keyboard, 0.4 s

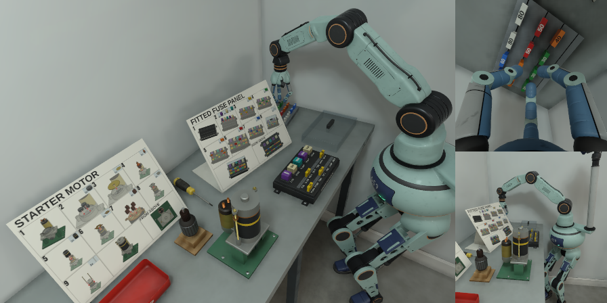R 196 676 1284, 1 100 -1, -86 1 51, 25, tips 0 -23 147, 17 9 147, -17 10 146. Base. Camera 774, -6 60 79, 100 10 0

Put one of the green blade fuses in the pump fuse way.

> a8 f28 w28 x1
